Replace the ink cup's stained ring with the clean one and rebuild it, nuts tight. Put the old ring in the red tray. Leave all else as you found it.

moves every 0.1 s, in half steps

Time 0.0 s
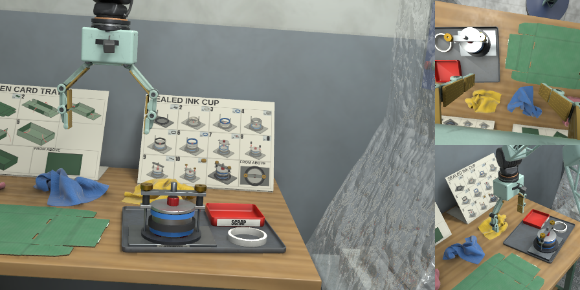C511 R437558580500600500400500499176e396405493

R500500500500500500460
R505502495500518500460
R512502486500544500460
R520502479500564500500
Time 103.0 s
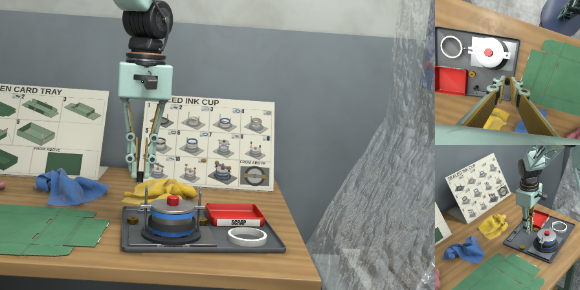C511 R459577569500600497401499484015e412413494

R477574571
R477574569
R480576562
R484574552
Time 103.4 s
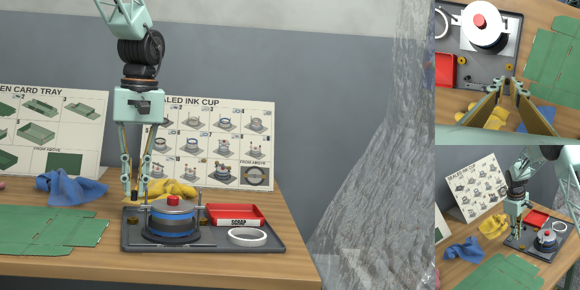C511 R454593583500600497401499484015e412427508

R491564531
R494548511
R498532502
R500522500
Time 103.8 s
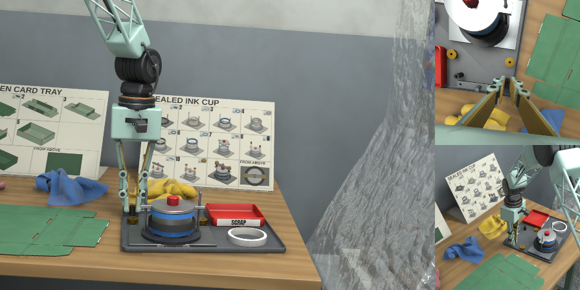C511 R453602586500600499401500484015e413434513

hold
hold
R500504500500500500512
hold
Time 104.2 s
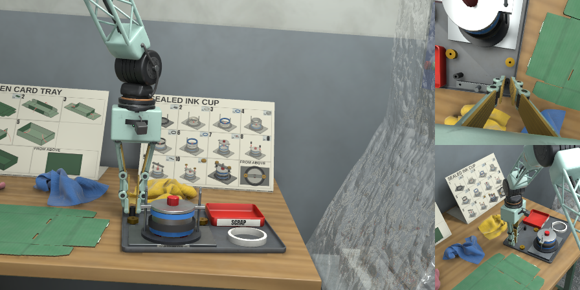C511 R453603586500600500401500484015e414434513

hold
hold
R498500500
R498488500
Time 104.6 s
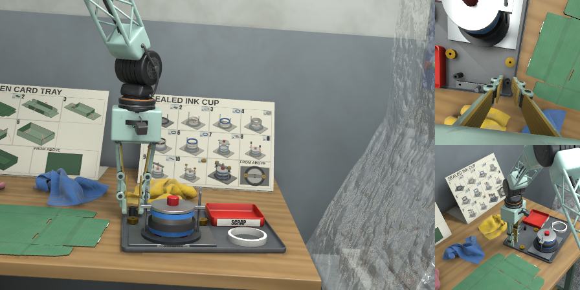C511 R454603586500600500401500484027e414434513

R500472498500500500513
R508448489500504500500
R518436479500506500500
R535438457500508500500
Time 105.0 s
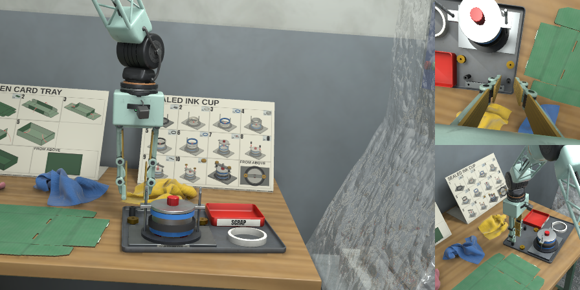C511 R456591582501600501401501487040e413428508

R551450437498508502500
R556460426498508502500
R556464426498508502500
R556464426498508502500
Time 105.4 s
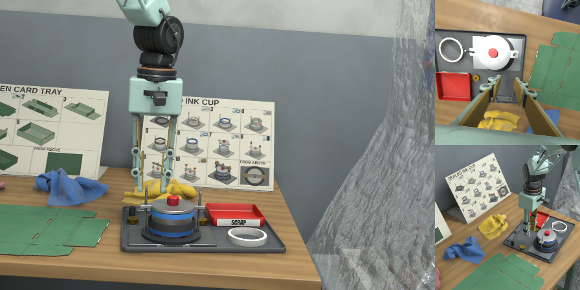C511 R468582566500600501400500493040e418418496

R558466426498508500500
R554466430496508499500
R546472439496508499500
R533490459
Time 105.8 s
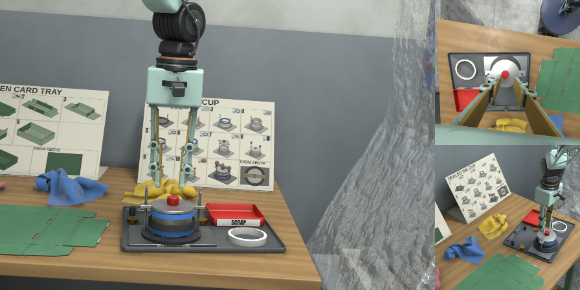C511 R479576552500600501400500499040e423412485

R518506477496504499500
R507512493
hold
R500500500
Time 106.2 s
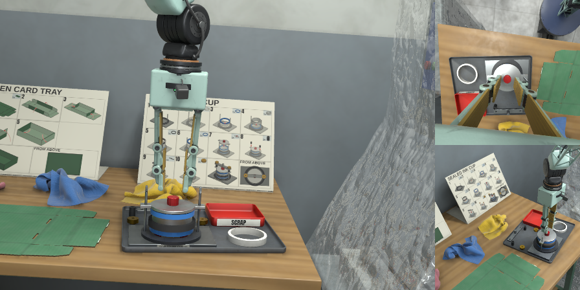C511 R480577550500600500400500500040e425413484

hold
R500502500
R500510500
R500520498502500498500
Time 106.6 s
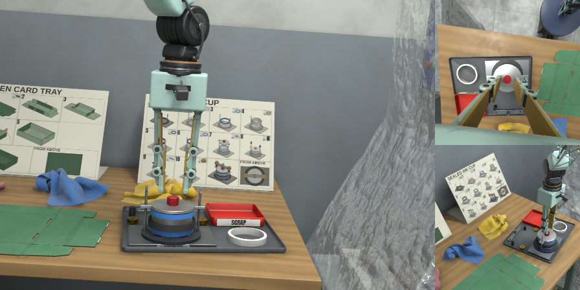C511 R481579550500600499400500500040e425413485

R500528498
R500530498
R502526502
R500518500
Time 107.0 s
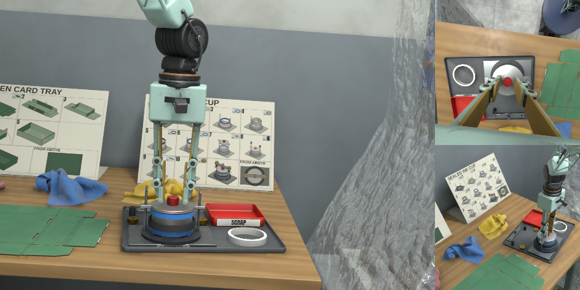C511 R481584550500600500400500500040e427416486

hold
hold
R500500500
R500502500500500500476
hold
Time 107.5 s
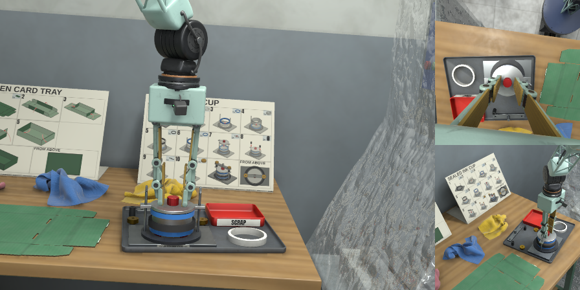C511 R481585550500600500400500500040e427416487

hold
hold
hold
hold
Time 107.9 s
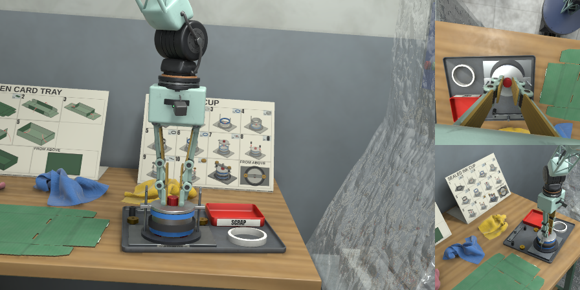C511 R481585550500600500400500500025e427416487

hold
hold
R500486500
R500470500
R500454500
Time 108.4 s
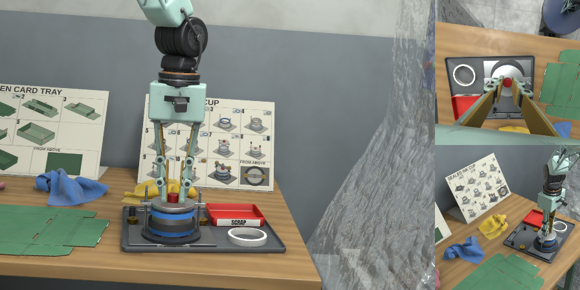C511 R481582550501600500400501500025e426415486

R500446500
R500440500
R499440504
R498442524
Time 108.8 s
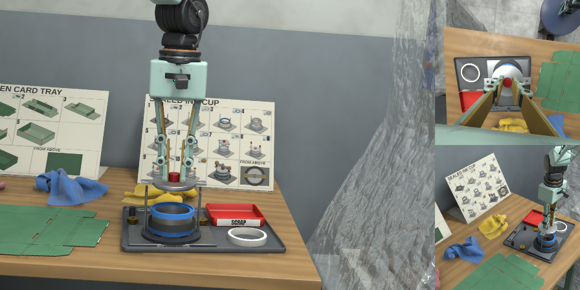C511 R481572550501600501400501500025e422409481

R492448547
R489490569
R487534581
R489566581
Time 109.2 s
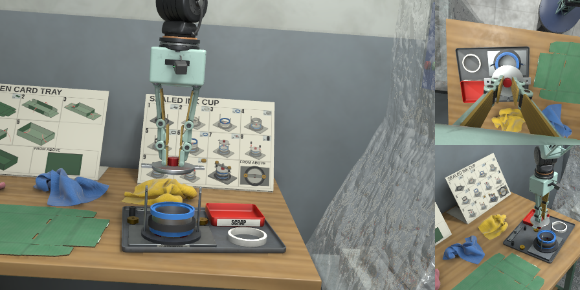C511 R479567564500600499400500501025e421413489

R488570573
R490578563504500499500
R492588551
R494592536
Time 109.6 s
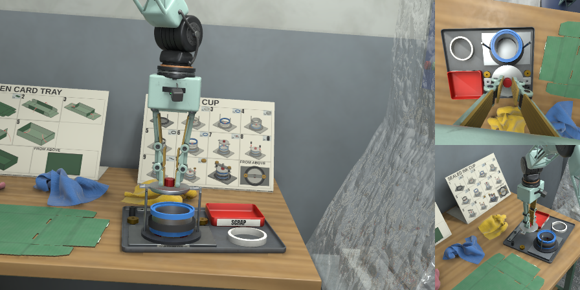C511 R476584578500600498400500501025e423428502

R497588522
R498570510
R500548502
R498528498
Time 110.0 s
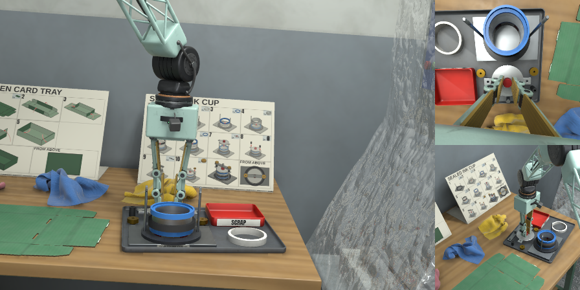C511 R476600581500600499400500501025e426438508

R500518500
R500508500
hold
hold
R500498500
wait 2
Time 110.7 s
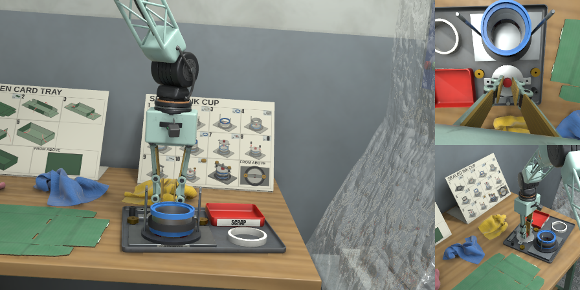C511 R476602581500600500400500501025e426439508

hold
R500500500500500500512
hold
hold
hold
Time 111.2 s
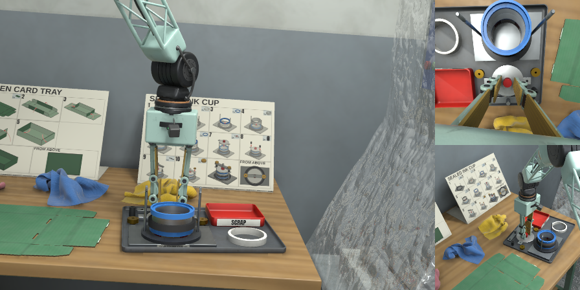C511 R476602581500600500400500501037e426439509

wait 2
R500496500
R500484500
R500466498500504500540
R500440498500510500540
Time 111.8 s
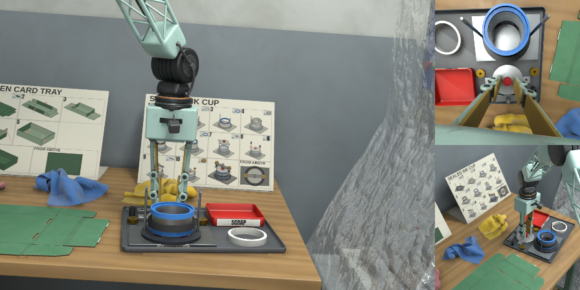C511 R476599581500600500400500502037e426436507

R501422494500514500540
R503410484500518500540
R505412466500522502540
R508418449498522502540
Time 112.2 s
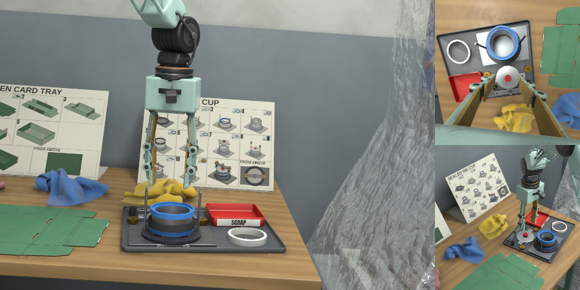C511 R476580577501600501401501515080e422424499

R511432431498522502531
R513448419498522502500
R514470413498524502500
R516506415498528502500
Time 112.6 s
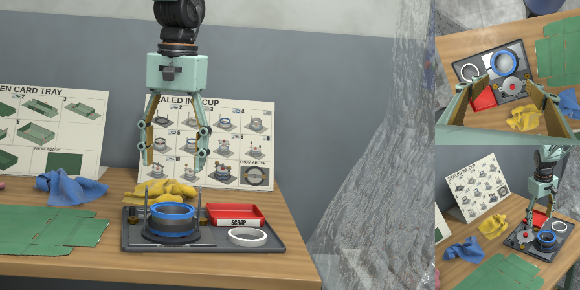C511 R479568560501600501405500532111e421411486

R513542431498528502500
R508568461496524501500
R501570484496518501500
R501556496496510499500
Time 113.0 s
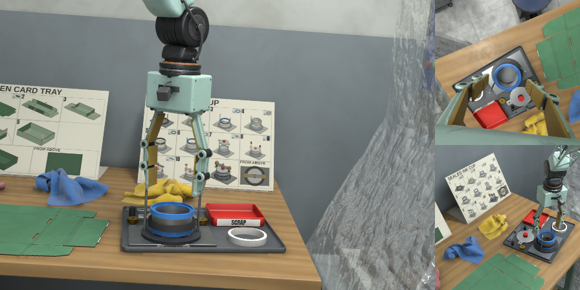C511 R480580550500600501413500549111e426414485

R502532498498506500500
R500512502
R500504500
hold
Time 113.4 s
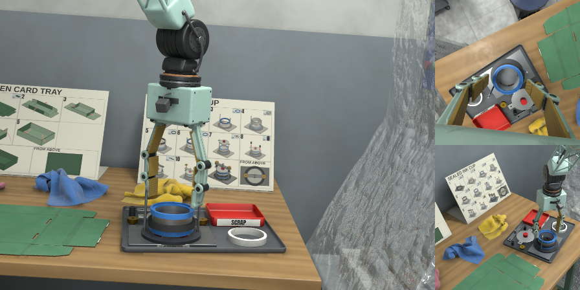C511 R481585550500600500414500552111e427416487

hold
R500514500
R498526500
R500530500
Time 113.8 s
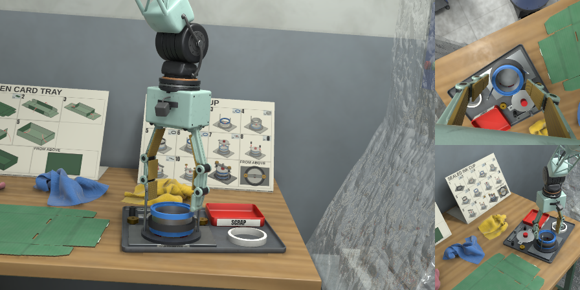C511 R481588550500600500414500552111e428418488

R500520500
R500510500
hold
hold
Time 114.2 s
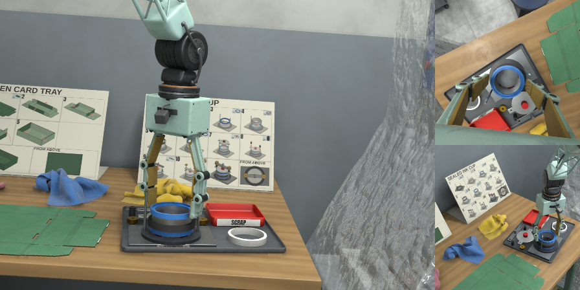C511 R481590550500600500414500552111e429419489

R500500500500500498479
hold
hold
hold
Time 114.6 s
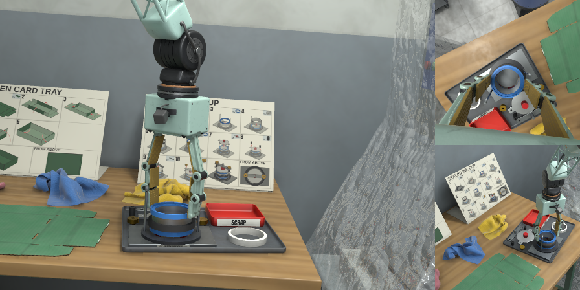C511 R481590550501600500414501552098e428419489

hold
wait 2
R500502500500500500490
hold
hold
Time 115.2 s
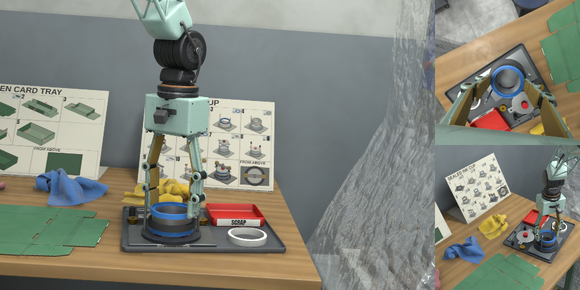C511 R481590550501600500414501552097e428419489

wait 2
R500488500
R500470500
R500444500
R499426504
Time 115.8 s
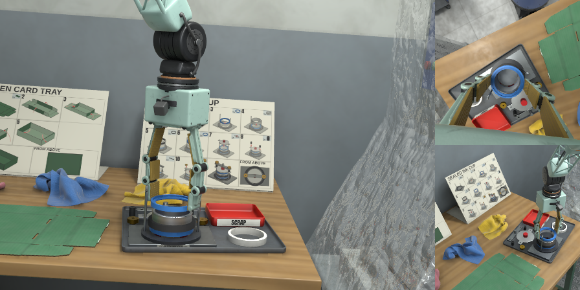C511 R481584550501600500414501552097e426415486

R497418518500500502500
R494424538
R490464565
R486508587
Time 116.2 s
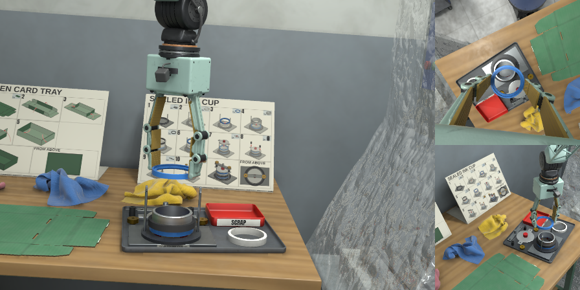C511 R479569558500600500414500552097e422411486

R488544589
R487560581
R489574567
R491584555
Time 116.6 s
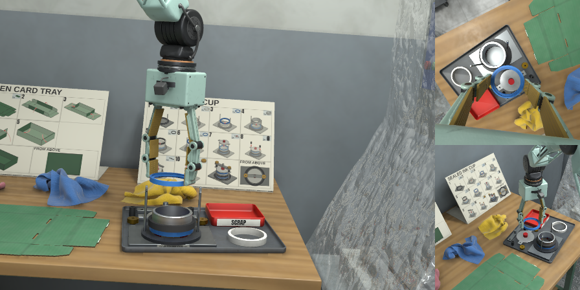C511 R477581575500600498414501552097e423425500

R494588538
R497586522
R498570510
R499550504
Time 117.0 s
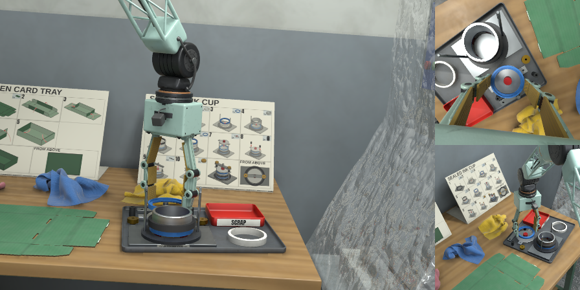C511 R476598581500600499414500552097e426437507

R500530500
R500520500
R498508500
hold
